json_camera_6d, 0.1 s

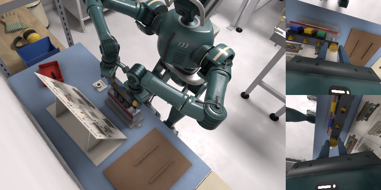R -150 -72 1007, -7 55 83, -32 77 -55, 25. L -33 38 943, -6 56 83, 67 63 -38, 34. Base. Camera 984, 6 -55 -83
{"right": {"position": [-0.150, -0.072, 1.007], "rotation": [0.943, 0.307, -0.124, -0.324, 0.773, -0.545], "gripper": 0.025}, "left": {"position": [-0.033, 0.038, 0.943], "rotation": [0.736, -0.538, 0.411, 0.675, 0.633, -0.380], "gripper": 0.034}, "base": [0.000, 0.000, 0.000]}

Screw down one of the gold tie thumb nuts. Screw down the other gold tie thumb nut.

{"right": {"position": [-0.149, -0.072, 1.007], "rotation": [0.988, -0.078, 0.135, 0.140, 0.826, -0.546], "gripper": 0.040}, "left": {"position": [-0.033, 0.038, 0.943], "rotation": [0.349, -0.765, 0.541, 0.935, 0.322, -0.148], "gripper": 0.040}, "base": [0.000, 0.000, 0.000]}
